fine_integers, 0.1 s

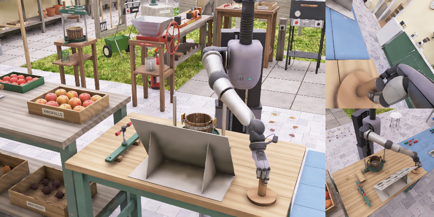R 681 31 84, 0 0 -100, 98 17 0, 15, tips 13 20 104, 13 59 105, 5 36 58, -8 34 52. Base. Camera 1956 -216 938, -91 -10 -40, -10 100 -2
68063,3072,8371,-20183,-24046,-32,1467,1259,2016,10396,1312,5851,10463,549,3634,5780,-833,3361,5180,0,0,0

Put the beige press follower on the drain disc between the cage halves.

67540,3110,11008,-20191,-24049,-41,45,1453,3969,9802,1572,3950,9858,550,3633,5524,-834,3360,5035,-6,10,3
